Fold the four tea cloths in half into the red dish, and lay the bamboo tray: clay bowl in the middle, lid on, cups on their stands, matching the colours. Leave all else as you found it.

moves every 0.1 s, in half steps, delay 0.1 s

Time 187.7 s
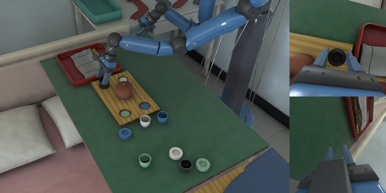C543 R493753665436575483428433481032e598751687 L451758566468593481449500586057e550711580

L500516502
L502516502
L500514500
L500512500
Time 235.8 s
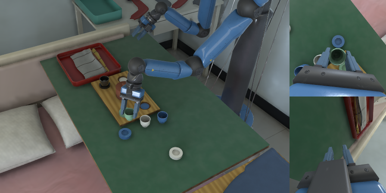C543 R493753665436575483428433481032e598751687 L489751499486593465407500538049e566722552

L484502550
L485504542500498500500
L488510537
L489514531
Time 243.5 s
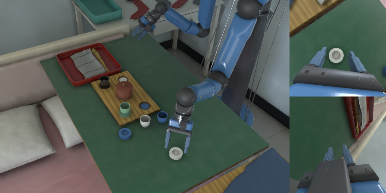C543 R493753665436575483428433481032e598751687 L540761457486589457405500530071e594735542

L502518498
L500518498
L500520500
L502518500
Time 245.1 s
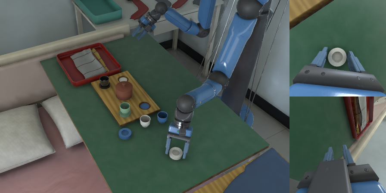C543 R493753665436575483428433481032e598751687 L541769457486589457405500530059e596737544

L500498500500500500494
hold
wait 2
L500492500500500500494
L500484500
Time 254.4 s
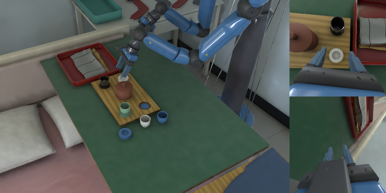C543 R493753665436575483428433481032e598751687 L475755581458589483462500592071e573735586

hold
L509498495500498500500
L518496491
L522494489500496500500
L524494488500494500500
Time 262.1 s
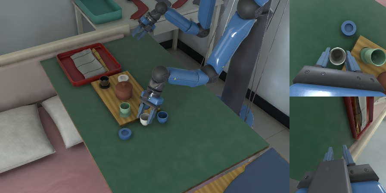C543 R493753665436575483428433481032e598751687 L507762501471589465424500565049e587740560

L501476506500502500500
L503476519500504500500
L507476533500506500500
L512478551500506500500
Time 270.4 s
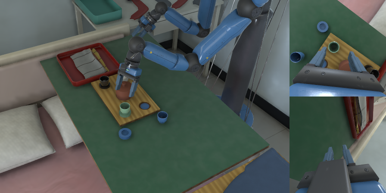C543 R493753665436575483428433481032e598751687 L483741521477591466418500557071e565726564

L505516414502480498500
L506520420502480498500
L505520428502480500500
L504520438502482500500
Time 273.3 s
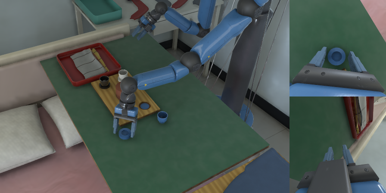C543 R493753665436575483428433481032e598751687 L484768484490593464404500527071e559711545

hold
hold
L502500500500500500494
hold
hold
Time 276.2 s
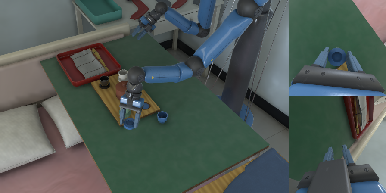C543 R493753665436575483428433481032e598751687 L491756488487593465406500535057e566720548

L541490535500512498500
L536496540500514500500
L529500547500514500500
L522502556500514498500
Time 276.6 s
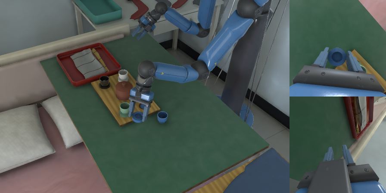C543 R493753665436575483428433481032e598751687 L500753496483592466410500544057e574729553

L518502564500516498500
L514504565502516500500
L510506562502514500500
L507506556500514500500
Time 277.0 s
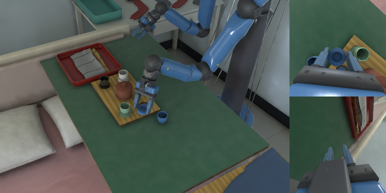C543 R493753665436575483428433481032e598751687 L504754509479593468416500554057e580736560

L506506550500512500500
L503508545500510498500
L501512543500508498500
L501518535500506500500
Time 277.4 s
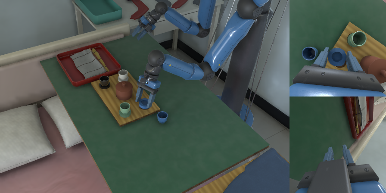C543 R493753665436575483428433481032e598751687 L505755521477593470422500562057e584739565

L500518528502506500500
L501516520502506500500
L500516514
L498516510
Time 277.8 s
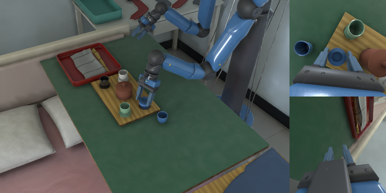C543 R493753665436575483428433481032e598751687 L506759527476593472425500566057e587741568

L501516506
L502514502
L500510500
L500506500
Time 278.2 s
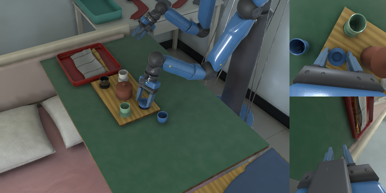C543 R493753665436575483428433481032e598751687 L505763529476593472425500566057e588742569

hold
hold
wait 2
L502500500
L502502502
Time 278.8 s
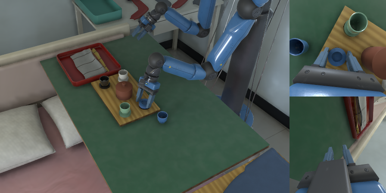C543 R493753665436575483428433481032e598751687 L505764529476593472425500566057e588742569

L500504502
L500504502
L500504500
L500504500
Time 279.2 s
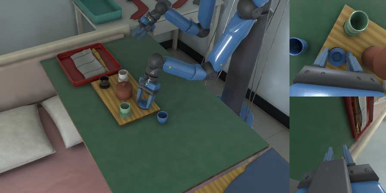C543 R493753665436575483428433481032e598751687 L505765529476593472425500566057e589742570

L502504500
L502504500
L500504500
L500504500
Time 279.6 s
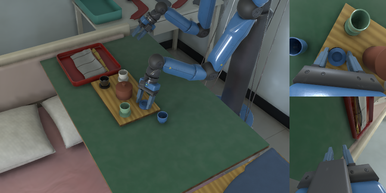C543 R493753665436575483428433481032e598751687 L506766529476593472425500566057e589743570

L500504500
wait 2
L500500500500500500514
hold
L500498500
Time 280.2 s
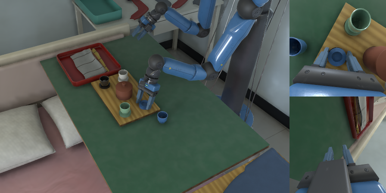C543 R493753665435575483428433481032e598751687 L505767529476593472425500566057e590743570

L500496500
L500490500
L502482500
L500474500
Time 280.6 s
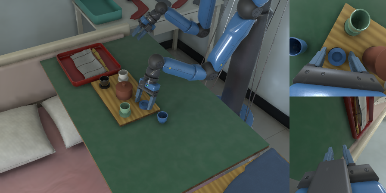C543 R493753665436575483428433481032e598751687 L505766529476593472425500566071e589743570

L500468500
L500468500
L500468500
L500474500
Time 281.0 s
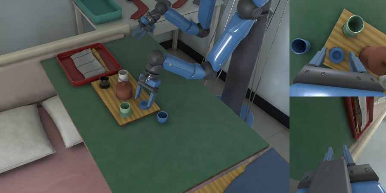C543 R493753665436575483428433481032e598751687 L506759529475593472425500566071e587742569

L500478500
hold
hold
L502500500
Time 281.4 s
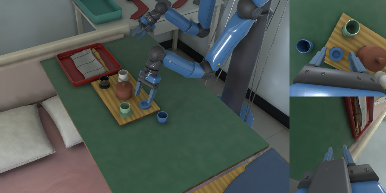C543 R493753665436575483428433481032e598751687 L505755529475593472425500566071e585741568

hold
hold
L507500493
L512500486498500502500
L519500483498498502500
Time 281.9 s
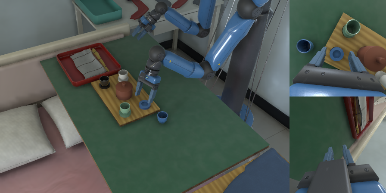C543 R493753665436575483428433481032e598751687 L506755529476593472425500566071e586741568

L523498479498496502500
L526498476498496502500
L529500472498496502497
L529500470498496502497
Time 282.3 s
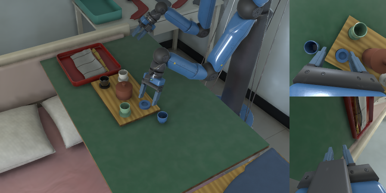C543 R493753665436575483428433481032e598751687 L511755524475592470423500564071e589742568

L529498468498496502500
L531500470498496502497
L531502470498496502500
L529502470498498502500
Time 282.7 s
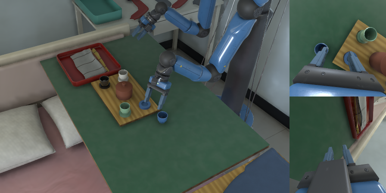C543 R493753665436575483428433481032e598751687 L518755517475591468421500562068e593744566

L529504472498498502500
L526504476
L522504477498498500500
L519504481498496502500
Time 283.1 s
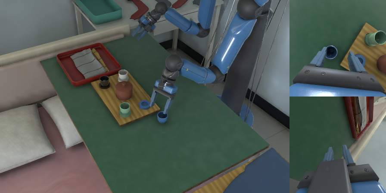C543 R493753665436575483428433481032e598751687 L524756511474590466421500561068e597745566

L514502486
L509500493
L502500498
hold
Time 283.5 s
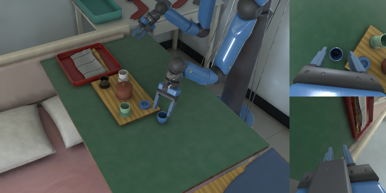C543 R493753665436575483428433481032e598751687 L527756508474590465419500559068e599746566

hold
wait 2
L500504500
L500510498
L500514498
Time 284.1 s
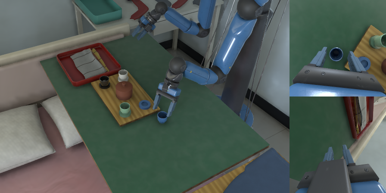C543 R493753665436575483428433481032e598751687 L527757508474590465419500559068e600746566

L500514498
L502516500
L502518500
L500518500
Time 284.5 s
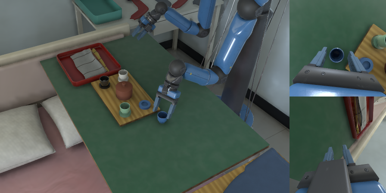C543 R493753665436575483428433481032e598751687 L527760507474590465419500559068e601746566

L500516500
L500514500
L500514500
L500512500
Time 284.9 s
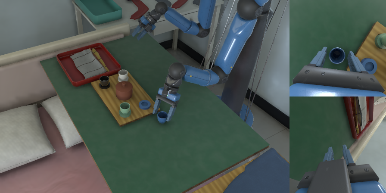C543 R493753665436575483428433481032e598751687 L527764507474590465420500559068e602747567

L500508500
L500504500
hold
hold
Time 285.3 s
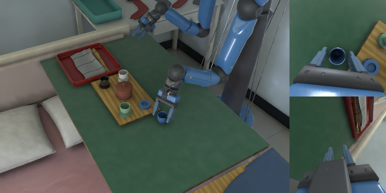C543 R493753665436575483428433481032e598751687 L527766507474590465420500559068e603747568

L500500500500500500495
hold
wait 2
L502498500500500500495
hold
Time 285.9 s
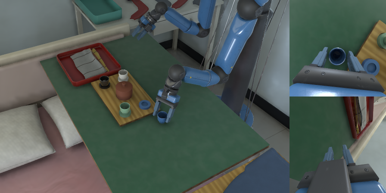C543 R493753665436575483428433481032e598751687 L527766507474590465420500559063e603747568

L500500500500500500495
hold
L500500500500500500495
hold
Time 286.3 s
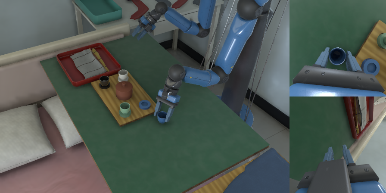C543 R493753665436575483428433481032e598751687 L527766507474590465420500559053e603747568

L500498500500500500495
hold
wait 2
L500490500
L500480502
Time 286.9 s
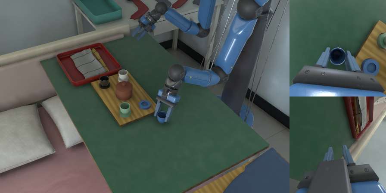C543 R493753665436575483428433481032e598751687 L527766507474590465419500559049e603747568

L500472502
L500470502
L495470505
L488472512500502500500
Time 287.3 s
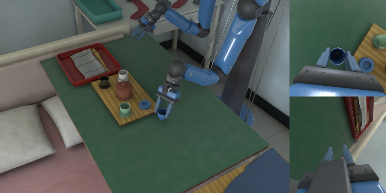C543 R493753665436575483428433481032e598751687 L527760508474590465419500559049e601746567

L478474525500504500500
L466476535500504500500
L461484542500506500500
L459492544500506500500
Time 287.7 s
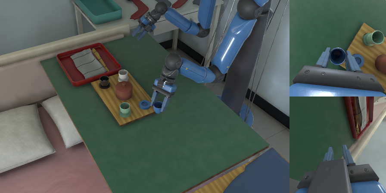C543 R493753665435575483428433481032e598751687 L521754514473590465421500561049e597745566

L458496546500506500500
L458500546500508500500
L463502543500508500500
L468500535502506500500
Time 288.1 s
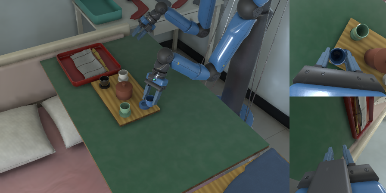C543 R493753665436575483428433481032e598751687 L512754524471590467425501566049e592744569

L476504527
L483510518500502500500
L490514511
L495512507
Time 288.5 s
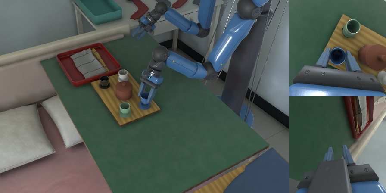C543 R493753665436575483428433481032e598751687 L507756529471590468426500567049e590743570

L497508504
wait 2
L500498500
hold
L500500500
hold
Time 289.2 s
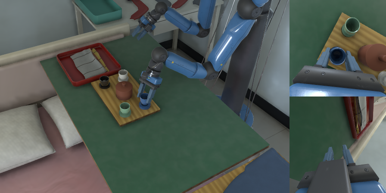C543 R493753665436575483428433481032e598751687 L506757530471590468426500568049e590743571

L500502500
L500504500
L502506500
L502506500
